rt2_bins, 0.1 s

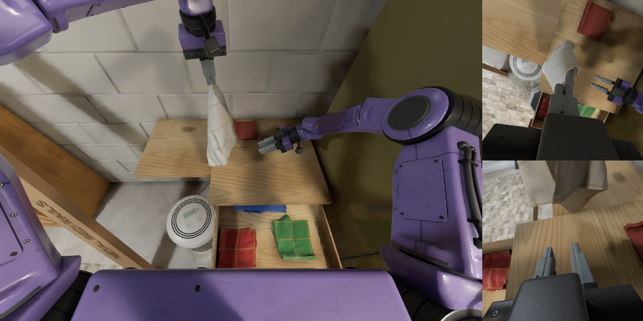R 567 -89 1006, 0 85 -53, 100 0 0, 26. L 570 84 1301, 21 0 -98, 17 -99 3, 2. Base. Head 0 54. Camera 123 0 1531, 58 0 -81, 0 -100 0

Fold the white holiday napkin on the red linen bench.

0 128 128 128 128 128 128 183 128 128 128 128 128 128 255 128 128 128 128 128
